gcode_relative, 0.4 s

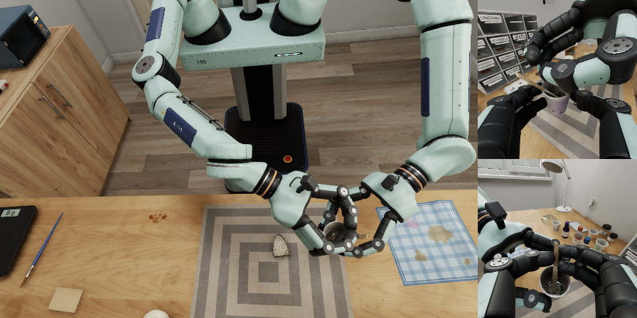R 844 222 192, 37 83 -42, 91 -41 0, 4, tips 0 -15 158, 15 11 160, -15 11 160. L 830 205 137, 52 -78 -34, -83 -56 0, 41, tips 0 33 176, 15 -31 178, -15 -30 178. Camera 1044 85 744, -57 -14 -81, -5 99 -14

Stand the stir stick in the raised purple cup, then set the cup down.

T1 G91 G1 X0.0 Y0.0 Z0.0 A0.0 B0.0 C0.0 S18.9
T1 M100 (thumb) 0.0 -6.0 0.2
T1 M100 (index) 0.0 7.9 0.1
T1 M100 (middle) 0.0 7.9 0.1
T2 G91 G1 X0.0 Y0.0 Z0.0 A0.0 B0.0 C0.0 S36.8
